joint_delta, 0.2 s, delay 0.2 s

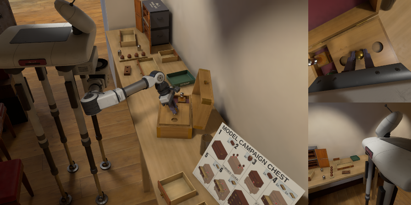R joints 93 102 -77 122 -94 78 51, 674 -235 119, 42 -16 -89, -33 -94 1, 23. Torso joints 535. Base. Camera 528 -1423 1115, 2 79 -62, 100 -5 -3

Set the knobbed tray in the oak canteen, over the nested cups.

R502494490507489494504477
